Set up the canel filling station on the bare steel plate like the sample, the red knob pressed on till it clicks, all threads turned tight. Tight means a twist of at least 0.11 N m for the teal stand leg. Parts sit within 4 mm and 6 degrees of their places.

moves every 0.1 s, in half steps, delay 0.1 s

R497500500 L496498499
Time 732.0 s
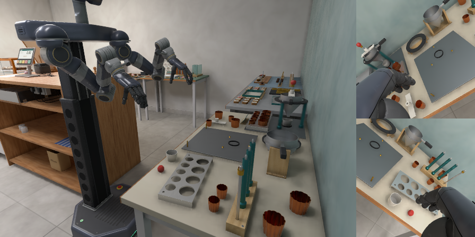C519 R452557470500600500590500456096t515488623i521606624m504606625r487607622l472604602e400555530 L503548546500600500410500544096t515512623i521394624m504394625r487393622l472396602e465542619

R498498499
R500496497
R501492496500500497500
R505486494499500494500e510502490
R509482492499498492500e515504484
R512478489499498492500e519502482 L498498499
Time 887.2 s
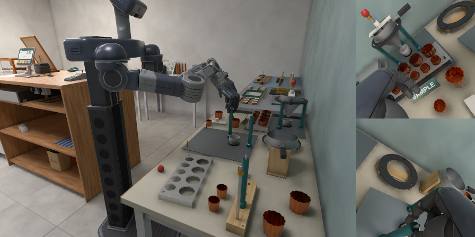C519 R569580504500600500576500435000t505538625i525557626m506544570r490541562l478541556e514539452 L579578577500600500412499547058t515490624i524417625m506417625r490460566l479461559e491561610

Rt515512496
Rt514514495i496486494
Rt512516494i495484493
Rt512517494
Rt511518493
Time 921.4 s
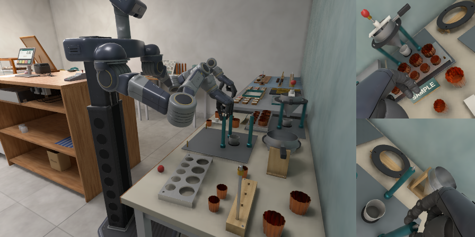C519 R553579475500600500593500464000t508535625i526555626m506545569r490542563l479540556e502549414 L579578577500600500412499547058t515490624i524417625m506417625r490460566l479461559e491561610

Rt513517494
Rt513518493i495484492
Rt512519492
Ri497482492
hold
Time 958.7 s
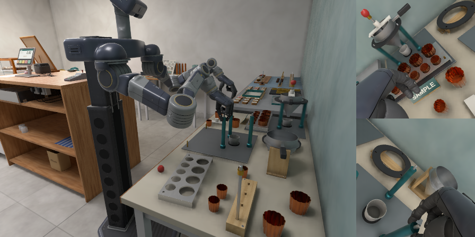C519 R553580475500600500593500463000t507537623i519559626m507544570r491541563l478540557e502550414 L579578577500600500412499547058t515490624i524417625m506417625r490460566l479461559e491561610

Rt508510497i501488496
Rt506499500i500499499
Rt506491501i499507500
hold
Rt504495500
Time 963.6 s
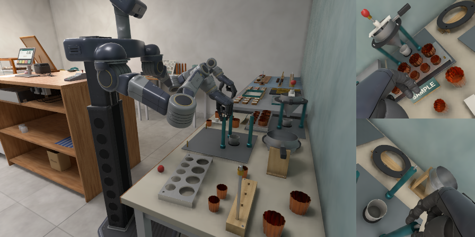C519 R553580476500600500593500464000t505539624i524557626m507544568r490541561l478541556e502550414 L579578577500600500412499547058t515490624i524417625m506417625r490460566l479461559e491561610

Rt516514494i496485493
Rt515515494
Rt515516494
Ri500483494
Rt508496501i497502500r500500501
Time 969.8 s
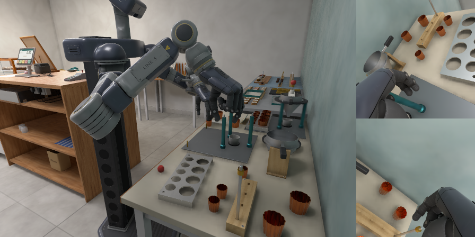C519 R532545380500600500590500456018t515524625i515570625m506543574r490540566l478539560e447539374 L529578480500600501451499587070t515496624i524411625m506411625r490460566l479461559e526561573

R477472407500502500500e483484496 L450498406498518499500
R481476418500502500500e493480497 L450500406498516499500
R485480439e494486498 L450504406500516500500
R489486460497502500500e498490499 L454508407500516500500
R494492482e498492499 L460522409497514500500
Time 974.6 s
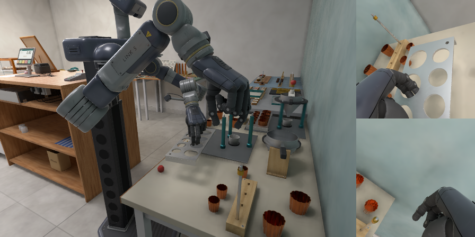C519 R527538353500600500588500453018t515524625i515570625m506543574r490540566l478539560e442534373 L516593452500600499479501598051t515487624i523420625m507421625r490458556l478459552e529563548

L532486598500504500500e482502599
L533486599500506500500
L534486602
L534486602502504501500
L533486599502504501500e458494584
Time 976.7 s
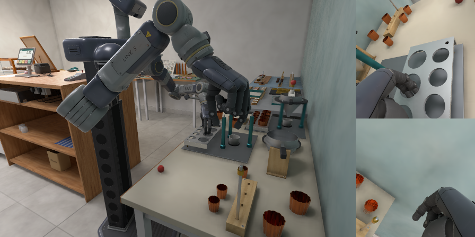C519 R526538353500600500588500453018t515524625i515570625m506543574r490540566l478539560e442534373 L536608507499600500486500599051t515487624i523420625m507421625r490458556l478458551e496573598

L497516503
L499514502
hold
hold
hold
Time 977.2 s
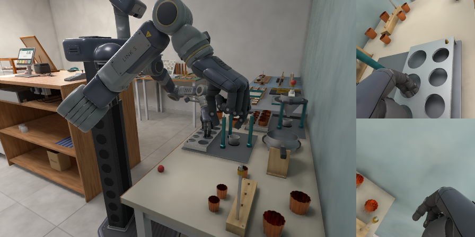C519 R526538353500600500588500453018t515524625i515570625m506543574r490540566l478539560e442534373 L535611507498600500487500599051t515487624i523420625m507421625r490458556l478458551e495574597

L499500502
L499504502t502479497i500511499m498509499
L499504502t501493500i500504500m499503500
Lt500501500i500499500m500499500
Lt500502500i500498500m501498500
Lt500503500i500497500m500497500
Lt500503500i500496500m500496500
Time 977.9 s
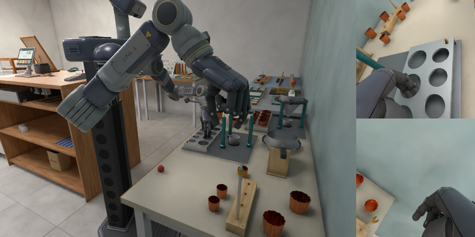C519 R526538353500600500588500453018t515524625i515570625m506543574r490540566l478539560e442534373 L535612507498600499487500599056t515490625i523418626m507419625r490458556l478458551e494575597

Lt500507500i500493500m500493500r500500503l500502504
Lt500505500i500495500m500494500r500501504l500501503
Lt500503500r500502507l501502505
Lm499499500r500500504l501500503
Lr500500504l500500503
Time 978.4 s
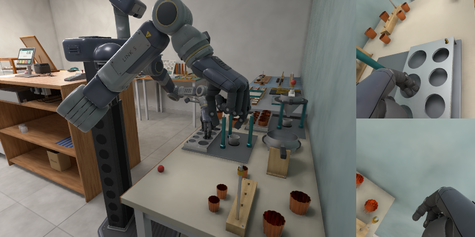C519 R526538353500600500588500453018t515524625i515570625m506543574r490540566l478539560e442534373 L536612507498600499487500599069t515496625i523411626m507411625r490459562l478460555e494575597

Lr500500502l500500502
Lt500499500r500500502
Lr500500502l501500501
Lr500501501l501500501
Lr500501501
Rt500496500i500506501m500500504 Ll500501501
Rt500485501i502514502m499505522
Rt500473500i505526500m499528543
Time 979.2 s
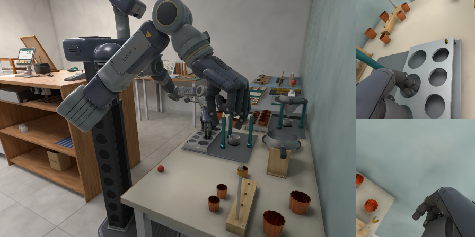C519 R526538353500600500588500453022t515522625i515574626m506543578r490540566l478539560e442534373 L536612507498600499487500599069t515495625i523411626m506411625r490460566l479461559e494575597

Rt501473499i505528498m500552543
Rt501478497i504517498m501551526
Ri504509498m501535507
Rm501517500
hold
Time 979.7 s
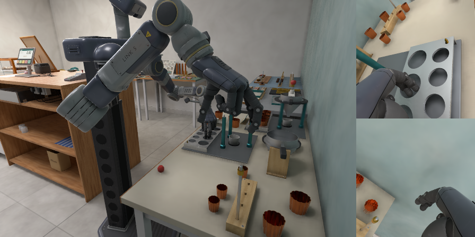C519 R526538353500600500588500453096t516488623i522604625m506601626r490540566l478539560e442534373 L536612507498600499487500599069t515495625i523411626m506411625r490460566l478461559e494575597

hold
hold
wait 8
R504508514t499505501i500497501m500498500 L497482503
R513522528t499515502i500487501m500490500 L501462506500498500500e517482508
R520540545t500516501i500486501m500488500 L512452520500490500500
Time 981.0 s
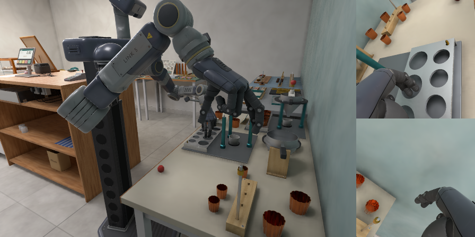C519 R527540355500600500588500453096t515491624i523603625m506605625r490540566l478539560e442535373 L535610507498600499486500599069t515495625i523411626m506411625r490460566l478461559e495574598

R526552557t500512500i500489500m500488500 L525446539500480500500
R530560568t500510500i500490500m500488500 L537440553500472500500
R532566572500498500500i500489500m500488500 L545438565500466500500
R533568573t500507500i500490500m500488500e518538512 L549436570500464500500
R535568574i500496500m500495500e523534513 L549436570500464500500
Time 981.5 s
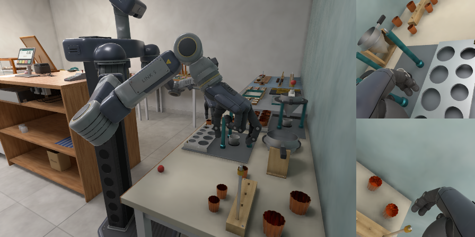C519 R536556372500600500589500454058t515510625i523582626m506584625r490540566l478539560e446545376 L545594520499600499463500593069t515495625i523411626m506411625r490460566l478461559e495568603

R535568574i500498500m500496500e526536516 L550436569501464498500
R533568573t500503500e529536518 L550436569501464498500
R535568572501498498500t500504499i500496499m500496499e531536519 L550436569501464498500
R535568572t500502500i500499500m500499500e532534521 L550436569502464501500
R533568573 L548434567500464500500
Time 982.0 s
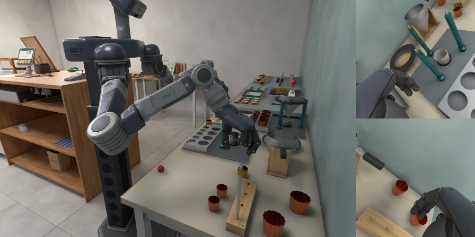C519 R546575392500600500589500454046t515516624i523577625m506577625r490540566l478539560e453554380 L560576539499600499434500575069t515495625i523411626m506411625r490460566l478461559e495559610

R533568573 L547436566501464498500e509452518
R533568570500498500500 L544442564501466498500e513450513
R532566569 L537448556501470498500e514456508
R530562565 L529460541501478498500
R528556558 L520472526500486500500
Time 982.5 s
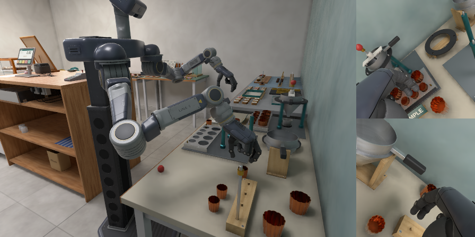C519 R556594411500600500590500455048t515515624i523578626m506578625r490540566l478539560e463563387 L572561555500600500414500551069t515495625i523411626m506411625r490460566l478461559e497547614

R520542542 L508486512500494500500
R511526527
R504512514
L496498499
hold
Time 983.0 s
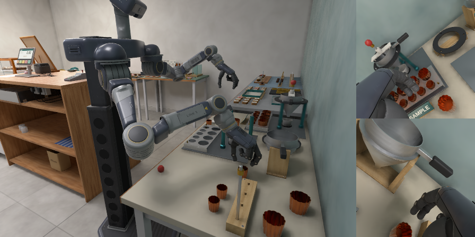C519 R561603420500600500589500455048t515515624i523578626m506578625r490540566l478539560e469567393 L574558558500600500412500547069t515495625i523411626m506411625r490460566l478461559e499544614

hold
hold
hold
R497498497
R498500496 L497500497
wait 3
R497516500498498499500e496502499
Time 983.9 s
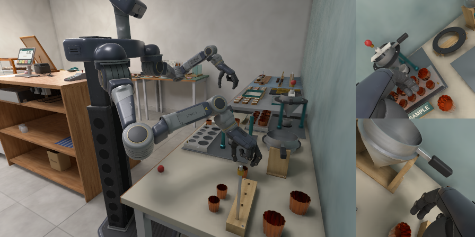C519 R561603419500600500589500455048t515515624i523578626m506578625r490540566l478539560e469567393 L574558557500600500412500547069t515495625i523411626m506411625r490460566l478461559e499544614

R494534501t500504500i500495500m500496500e492508504
R494540501t500505500i500494500m500495500
R496538502i500494500m500495500
R497522500t500504500i500494500m500495500
Rt500504500i500494500m500495500
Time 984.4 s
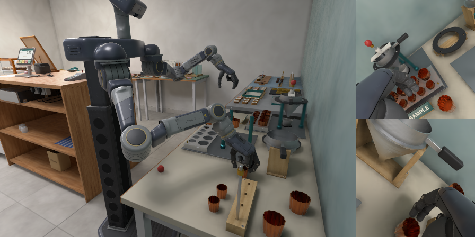C519 R560611420500600500590500456038t515520624i523572626m506573625r490540566l478539560e467570394 L574558557500600500412500547069t515495625i523411626m506411625r490460566l478461559e498544614

R498498499t500504500i500494500m500495500
Rt500501500i500498500m500495500
Rm500495500
Rm500495500
Rt500506499i500495499m500499499
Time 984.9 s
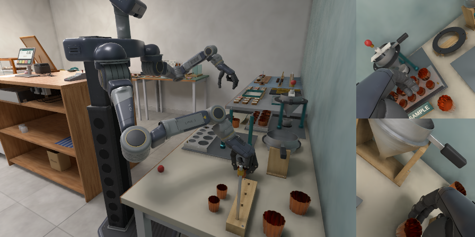C519 R560612420500600500590500456031t515521625i523568626m506566626r490540566l478539560e466570394 L574558557500600500412500547069t515495625i523411626m506411625r490460566l478461559e498544614

Rt501512498i500493498m500498498r500501498l501501498
R497496500t501516497i499492498m500496498r500500497
R497480500m500495498r500500497l501500497
R497460500i499491498m500494498r500500497l501500498
R493436505500498500500r500500497l500500498e517472485
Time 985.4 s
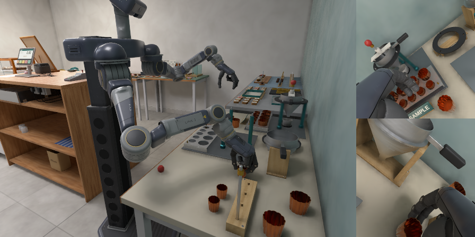C519 R560610420500600500590499456028t515523625i524566626m506566625r490540563l479540557e467570394 L574558557500600500412500547069t515495625i523411626m506411625r490460566l478461559e498544614

R485422516500494500500r500500497l500500498
R463434542500484500500
R445458569500476500500t502515497r500501497l500501498
R433484580500472500500e488504498
R431500583502470501500r500501498l500501498
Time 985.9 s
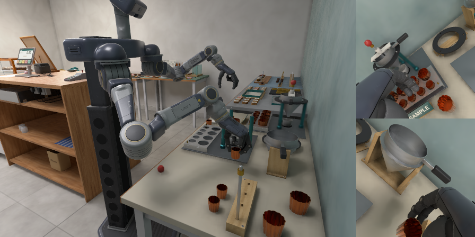C519 R553594429501600500594499466028t515523625i524566626m506565625r490540559l479540554e468566391 L574558557500600500412500548069t515495625i523411626m506411625r490460566l478461559e499544614

R433506587502470501500
R437506591499470502500r500501498l500501498
R443506596499468502500e517506514
R452506598502468501500e529504518
R460506601502468501500t503515496r499502499e540506527
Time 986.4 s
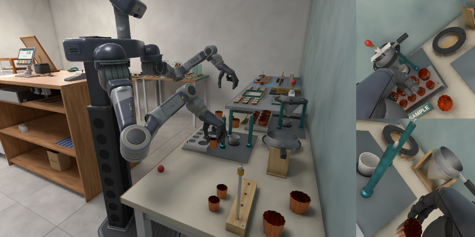C519 R536595453501600499600499495028t515523625i524566626m506565625r490542556l478541551e467569393 L574558557500600500412500547069t515495625i523411626m506411625r490460566l478461559e499544614

R467504605500468500500e551504536
R476504606500468500500e559500545
R483506607502470501500e562498550
R490504608503470500500e562496557
R492504606501470498500e561494562
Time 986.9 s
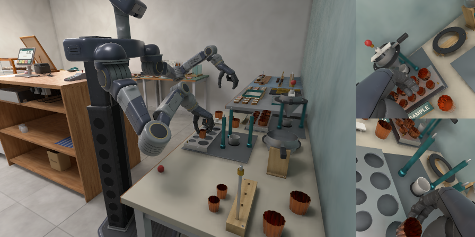C519 R529597483500600499597500525028t516523624i525566626m506565625r490543556l478542551e482569404 L574558557500600500412500547069t515495625i523411626m506411625r490460566l478461559e499544614

R492504599500472500500e554492561
R493506585500476500500e540494555
R496516553501484498500e518500532
R497524523e500508510
R496518505503498500500
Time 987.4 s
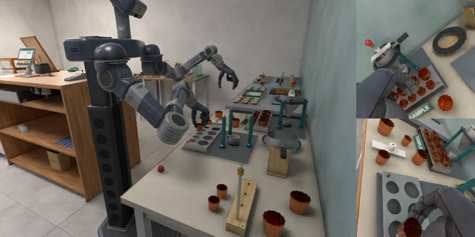C519 R528600507500600499589500547028t516523624i525566626m506565625r490543556l478542551e494568419 L574558558500600500412500547069t515495625i523411626m506411625r490460566l478461559e499544614

hold
hold
hold
R501502498503502503500
R503508497508504506500
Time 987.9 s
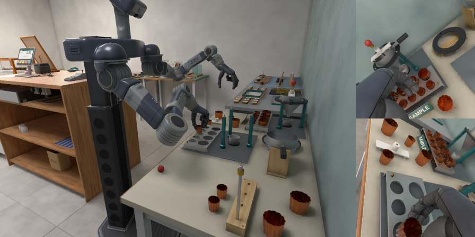C519 R528602508500600500588500547028t516523624i525566626m506565625r490543556l478542551e493569419 L574558557500600500412500548069t515495625i523411626m506411625r490460566l478461559e499544614

R503516497508504506500
R501520498506502505500
R498526499t502514497i498490497m500495499
R498528499t501511498i498493498m500496499
R498516499t500504499i499497499m500499499
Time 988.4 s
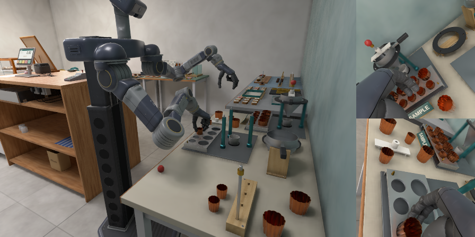C519 R529607508495600505589502545028t516523624i524566626m506565625r490543556l478542551e490572418 L574558557500600500412500547069t515495625i523411626m506411625r490460566l478461559e499544614

Rt500499500i500501500m500501500
Rt500498500i501502500m500502500
Rt500497500i500503500m500503500
Rt500496500i500504500m500505500
R498500499t500495500i500508500m500508500r500498504l500498504
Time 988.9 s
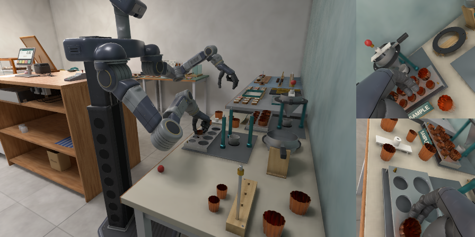C519 R529609508496600505589501545033t515520624i525569626m507567625r490543556l478542551e489573418 L574558557500600500412500547069t515495625i523411626m506411625r490460566l478461559e499544614

Rt500498500l500499503
Ri499504499r500498507l501498506
Rt500501500m500503500r500500504l501499504
Rr500500504l500500503
Rl500500502
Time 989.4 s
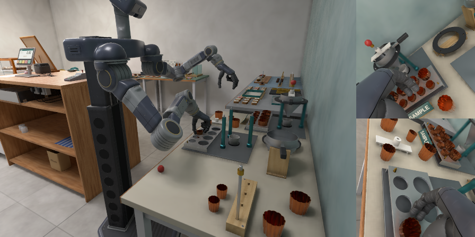C519 R529609508496600505589501545043t515517624i524576625m507575625r490541562l478539557e489573418 L574558557500600500412500548069t515495625i523411626m506411625r490460566l478461559e499544614

Ri500499500m500502501r500500502
hold
Rr500499501l501500501
R498496499r500499501
R498482499
R498466493t500498500i500503500m500502500e514484496
R498464468500504500500e500484477
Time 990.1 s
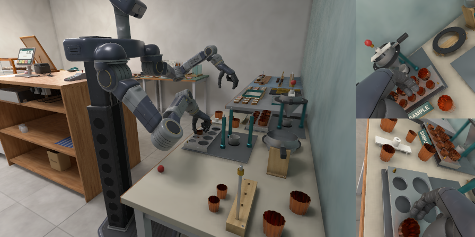C519 R529608508496600505589501545044t515517624i523575625m507577626r490540566l479539560e489573418 L574558557500600500412500548069t515495625i523411626m506411625r490460566l478461559e499544614

R501468439498508499500e480490455
R503476413498508499500e461494440
R505480399498510499500e448494430
R503480394498510499500e440492431
R503480394498510499500e435488434
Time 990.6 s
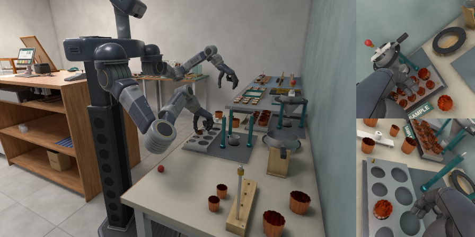C519 R530600490497600505592501539048t515516624i523578625m507579626r490540566l479539560e482570405 L574558557500600500412500548069t515495625i523411626m506411625r490460566l478461559e499544614

R504484393498510499500e432486440
R504486393497510500500e429486448
R504490393497512500500e428486455
R505492391498512499500e426484461
R504498393498510499500e428484468
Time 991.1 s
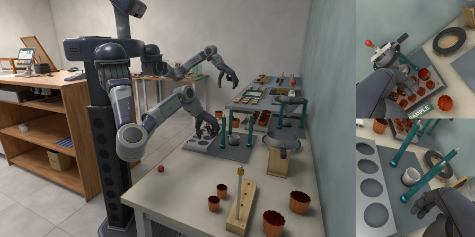C519 R531596461499600504595500530048t515516624i523578625m507579626r490540566l479539560e462567390 L574558557500600500412500547069t515495625i523411626m506411625r490460566l478461559e499544614

R504500393497510500500
R504504393497512500500
R506508394498512499500
R507512393498510499500
R504514393498510499500e454488494
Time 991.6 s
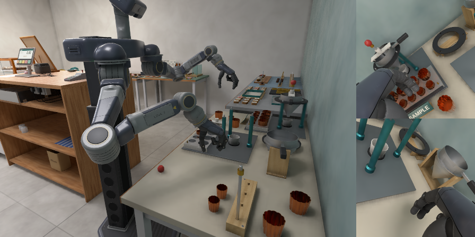C519 R533597431499600503598500520048t515516624i523578625m507579626r490540566l479539560e443564384 L574558557500600500412500548069t515495625i523411626m506411625r490460566l478461559e499544614

R503516394497510500500e462486493
R503518397497510500500e471492497
R505516404498510499500e480496499
R504514416498510499500e486496499
R501510434498508499500e494496498
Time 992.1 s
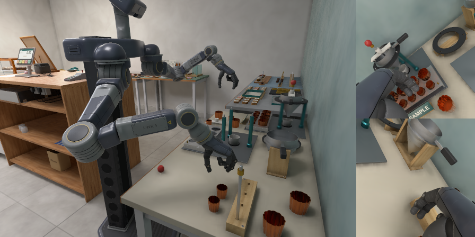C519 R534601403500600501599500510048t515516624i523578625m507579626r490540566l479539560e433562383 L574558557500600500412500547069t515495625i523411626m506411625r490460566l478461559e499544614

R501506457498504499500
R501502480
hold
hold
hold
hold
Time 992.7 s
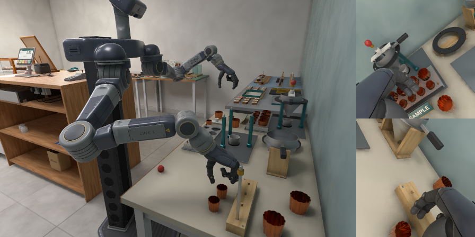C519 R535603392500600500600500507048t515516624i523578625m507579626r490540566l479539560e431561383 L574558557500600500412500547069t515495625i523411626m506411625r490460566l478461559e499544614

hold
R497500503
hold
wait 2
R497516500500496500500
R498532499500490500500t500505500i500496500m500495500
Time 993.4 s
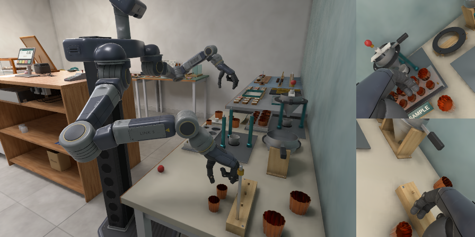C519 R535603392500600500600500507048t515516624i523578625m507579626r490540566l479539560e431561383 L574558557500600500412500548069t515495625i523411626m506411625r490460566l478461559e499544614

R498538499500488500500t500506500m500494500
R500534500500490500500i500496500m500494500
R499520502500494500500t500504500i500496500m500494500
R497506500t500504500i500496500m500494500
Rt500504500i500496500m500494500
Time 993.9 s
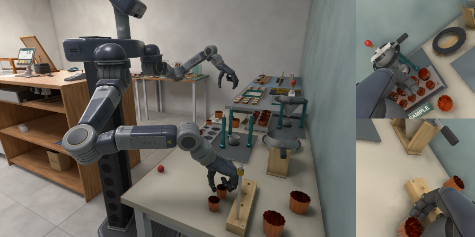C519 R535612392500600500599500515034t515522624i523572625m507570626r490540566l479539560e432564384 L574558557500600500412500547069t515495625i523411626m506411625r490460566l478461559e499544614

Rt500504500i500496501m500494500
Rt500499500i500496500m500499499
Ri500498500
Rt500507498m500496498
Rt501513497i500497499m500493498r500500497l500500498
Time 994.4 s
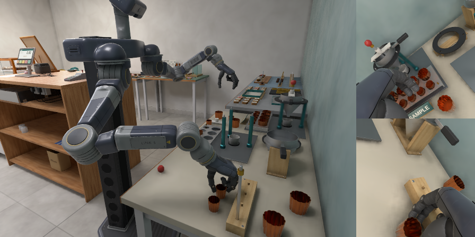C519 R535612392500600500599500515031t515522625i524568626m507567625r490540566l479539560e432564385 L574558557500600500412500548069t515495625i523411626m506411625r490460566l478461559e499544614

R499496502l501500497
R499480502r500500497
R499460502t500510498i499496499r500500497l501501497e503478487
R498438506e505468481
R495424519r500500497l500500498e508466481
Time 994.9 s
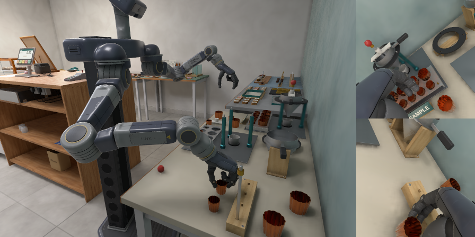C519 R535606392500600500599500515028t515524624i524569625m507566625r490540561l479540556e432562383 L574558557500600500412500547069t515495625i523411626m506411625r490460566l478461559e499544614

R493434551t501511498r500501497l500500498e508476486
R489456581l500500498e512490494
R485480598500502500500t501512498i499495499m499493498r500501498l500501498e517504501
R484498606t501513498i499494499m499492498r500501498l500501498e522512505
R486504607t501513497
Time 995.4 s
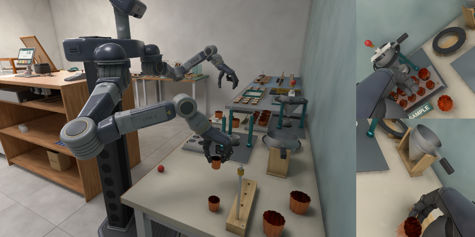C519 R532594411500600500599500514028t515524624i523569625m506566625r490541558l478540552e434558381 L574558557500600500412500547069t515495625i523411626m506411625r490460566l478461559e499544614

R484504606r500501499l500501499
R484504606500502500500
R484504606
R483506607r499501499e569522522
R484506606e578520527
